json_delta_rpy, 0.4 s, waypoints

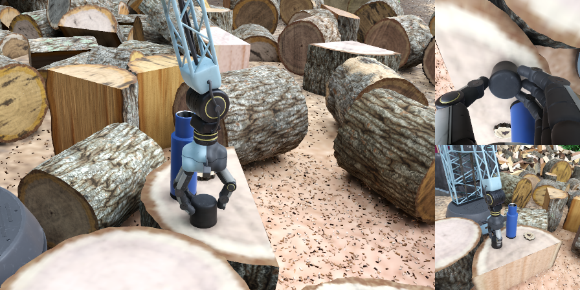R 677 -240 363, 0 0 -100, -89 45 0, 67, tips 0 -51 176, 30 28 178, 0 40 178, -30 29 178. Camera 187 -1150 1026, 45 78 -43, 88 -47 6

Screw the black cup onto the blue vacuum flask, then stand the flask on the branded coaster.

{"arm": {"position": {"x": 0.0, "y": -0.1, "z": 8.0}, "rotation": {"roll": -0.1, "pitch": -0.2, "yaw": -0.3}, "grip": 0.34, "thumb": {"thumb_x": 0.0, "thumb_y": 30.6, "thumb_z": -6.2}, "index": {"index_x": 0.0, "index_y": -14.9, "index_z": -4.0}, "middle": {"middle_x": 0.0, "middle_y": -18.8, "middle_z": -4.0}, "ring": {"ring_x": 0.0, "ring_y": -14.9, "ring_z": -4.1}}}
